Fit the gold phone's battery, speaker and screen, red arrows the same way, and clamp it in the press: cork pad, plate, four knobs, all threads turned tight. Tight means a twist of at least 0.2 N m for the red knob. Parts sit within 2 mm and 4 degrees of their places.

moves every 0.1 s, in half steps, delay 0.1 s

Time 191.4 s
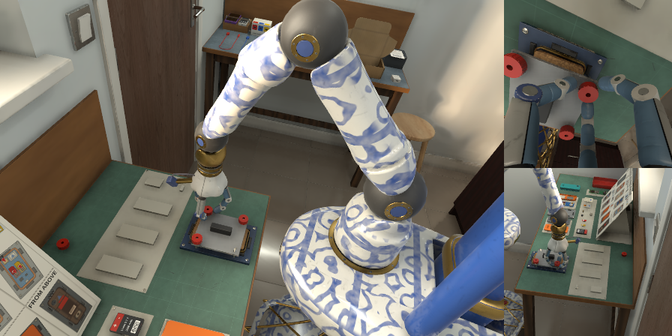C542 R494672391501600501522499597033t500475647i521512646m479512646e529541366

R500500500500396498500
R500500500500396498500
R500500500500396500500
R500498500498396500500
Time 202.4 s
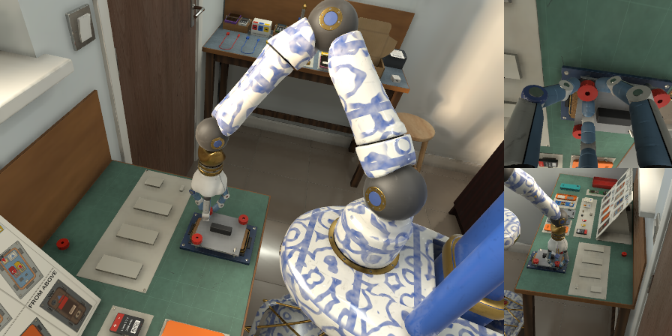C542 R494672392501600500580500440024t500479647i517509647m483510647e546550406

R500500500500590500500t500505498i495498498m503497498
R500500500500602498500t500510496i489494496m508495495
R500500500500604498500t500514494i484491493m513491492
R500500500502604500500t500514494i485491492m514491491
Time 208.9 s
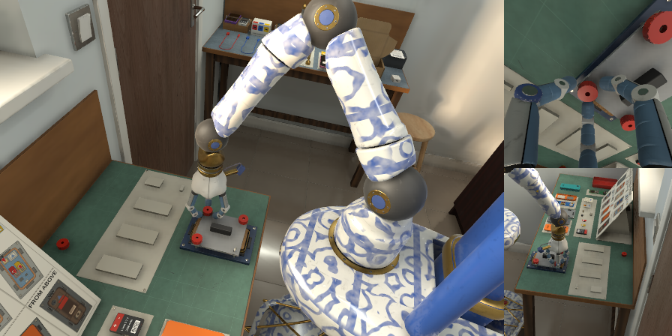C542 R494673392501600501514501401034t500475647i521513647m479512647e542546398

R502500500498396500500
R500500500500394500500
R500500500500402502500
R500500500500440502500
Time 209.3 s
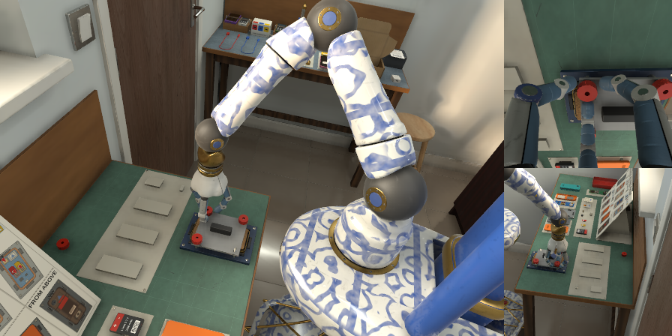C542 R494673392501600501580500440034t500475647i521513647m479512647e546550405

R500500500500478500500
R500500500
hold
Rt500504500i497498500m503498500
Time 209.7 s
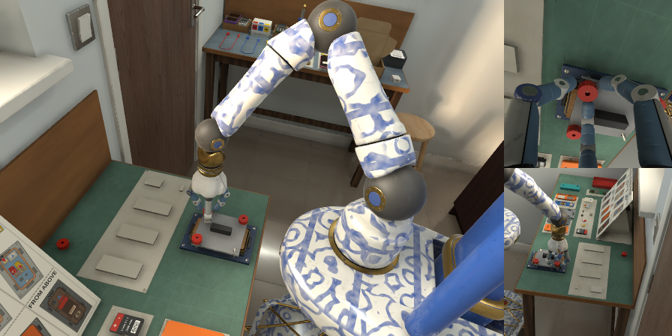C542 R494673392501600501590500456034t500475647i521513647m479512647e547551408

Rt500506500i495496500m505497500
R500500500500502500500t500506500i495496500
R500500500500506500500t500506500i494497500m505497500
R500498500500510500500t500501499i494497499m505497499
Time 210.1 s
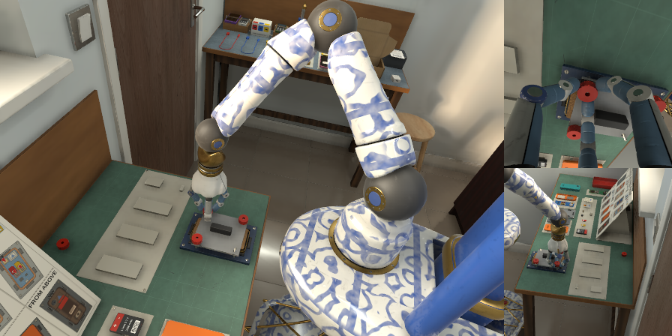C542 R494673392501600501589500454024t500480647i517510648m483510647e547551407

R502498500500520500500t500504498i495498498m504498498
R502500500500536500500t500508496i490494494m509494495
R500500500500564500500t500513494i486492491m514491491
R500500500500590500500t500514494i485492491m515490491
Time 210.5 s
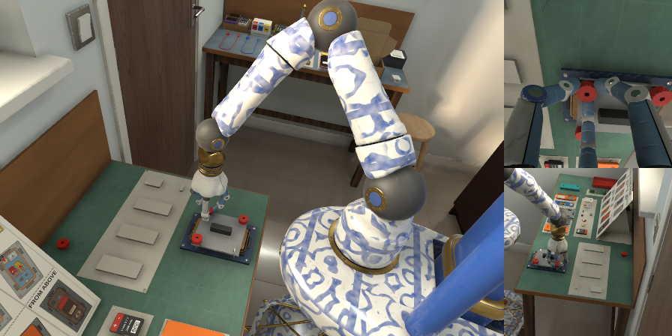C542 R494673392501600501571500430020t500481647i515508647m484510646e546549405

R500500500500602500500
R500498500500604500500
R500498500500606500500
R500498500500606498500
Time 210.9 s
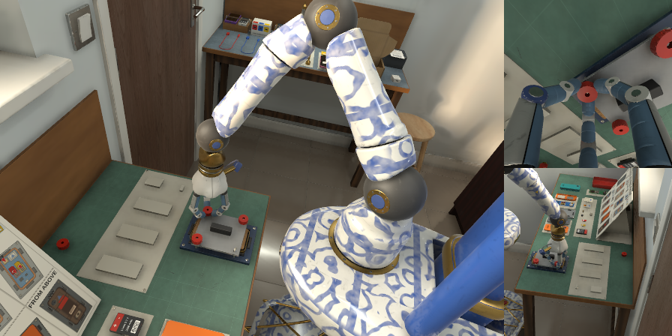C542 R494673392500600501511501401020t500482646i515508646m485510646e543546399

R500498500500604498500
R500500500500604500500
R500500500500604500500
R502498502500604500500e487492474
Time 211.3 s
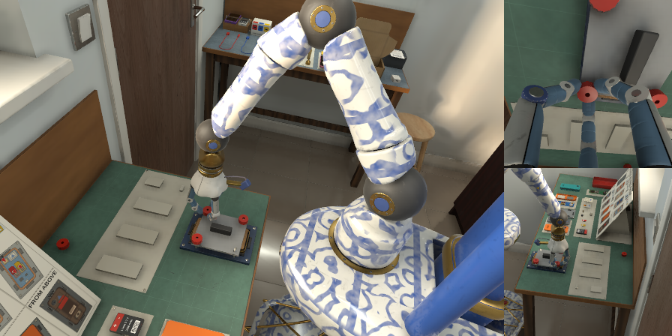C542 R494673391500600500430501429020t500482646i515508646m485510646e539543389

R500500500500604500500t500512495m513489492
R502500500500604500500
R502500500500604500500
R500500502500604500500
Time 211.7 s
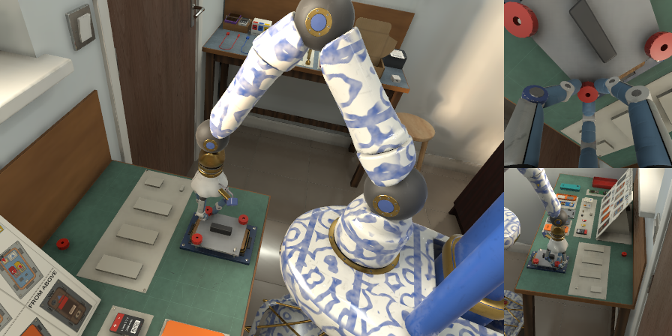C542 R494673391500600501400500500020t500482646i515509646m485510646e536541383

R500500502500604500500
R502500500500604500500
R502500500500604500500m512488492
R502500502500604500500
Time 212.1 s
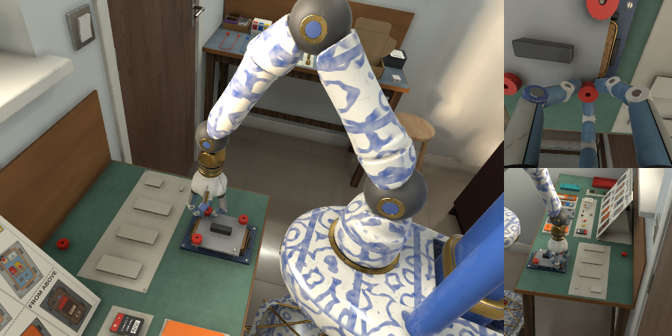C542 R494673391500600501430500571020t500482646i516509646m485510646e533541376

R502500502500604500500
R502500502500604500500
R502500500500604500500
R502500500500604500500
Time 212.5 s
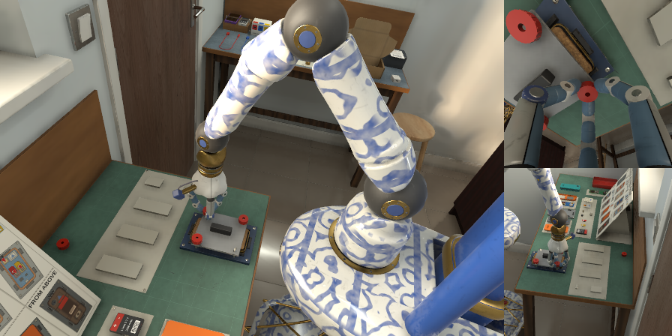C542 R494673391500600500502500600020t500482647i516508646m485509646e530541369

R502500500500604500500
R502500500502604500500e489506471
R502500500502604500500i484493492m512488492
R502500502500604500500
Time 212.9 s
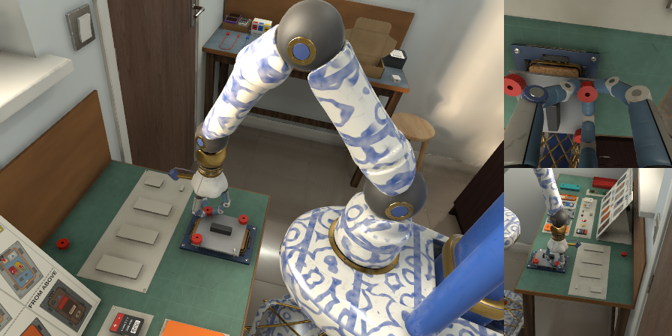C542 R494673391501600500572499569020t500482647i515508646m485509646e527542363

R502500502500604500500
R502500500502604500500
R500500500502604500500t500513494i486493493
R500500500500596502500
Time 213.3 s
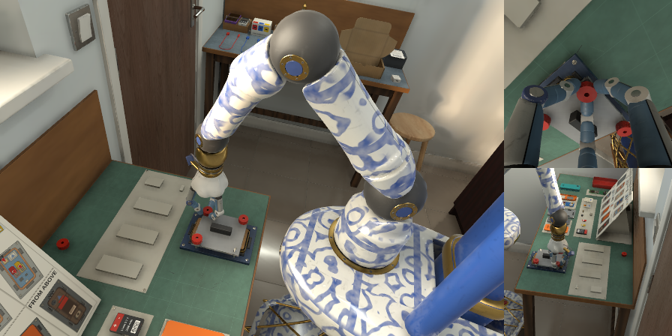C542 R494673391501600500600499497020t500481647i514509646m484508646e524544355

R500500500500560502500
hold
hold
R500500500500500498500
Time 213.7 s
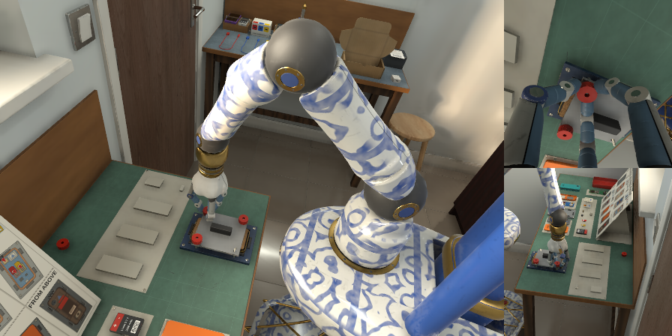C542 R494673391500600500596500470020t500481647i514509646m483508646e523545353

hold
hold
R500500500500498500500t500510496i490494495m511492495
R498500500500494500500t500503499i497498499m504497499
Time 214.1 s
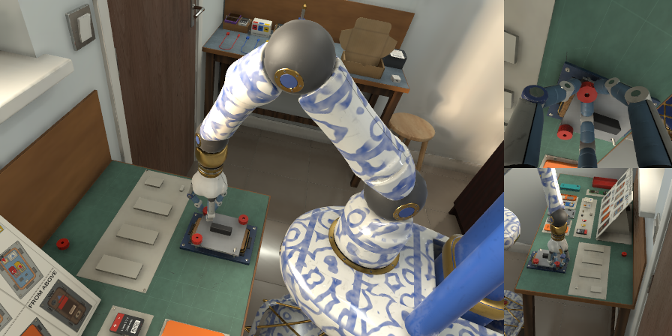C542 R494673391501600500596499471020t500481647i514509646m483508646e523545353

R498500500500486500500t500499500i501500500m499500500
R498500500502472500500t500498500i501500500m499500500
R498500500502442500500i501500499m499500499
R500500500500414500500t500498499i502500499m499501499
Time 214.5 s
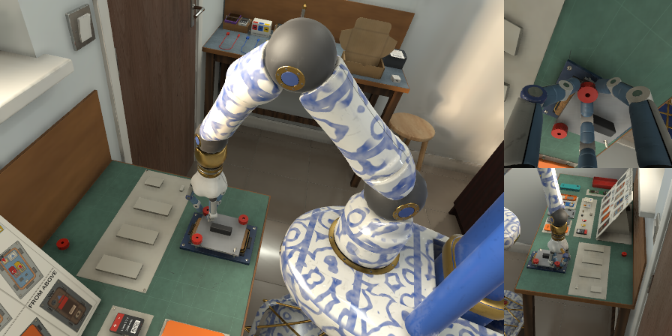C542 R494673391501600501600499495025t500480647i516511647m481509647e524544354

R500500500498402498500t500495500i505502499m496503499
R500500500500400498500t500496500i505502500m496504500
R500500500500398500500m498502500
R500498500500398500500m500501501
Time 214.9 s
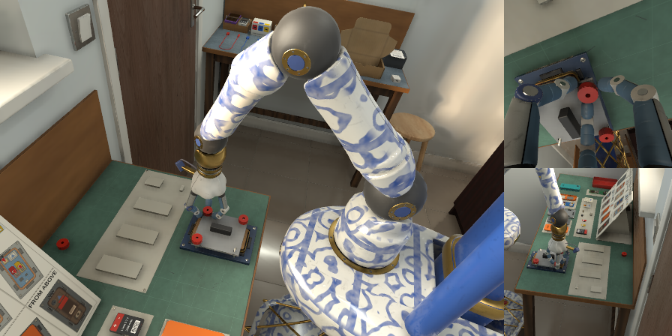C542 R494673391501600501576499565033t500475647i521512646m478512646e526542362

R502498500500400498500
R500500500500400498500
R500500500498400500500
R500500500498400500500
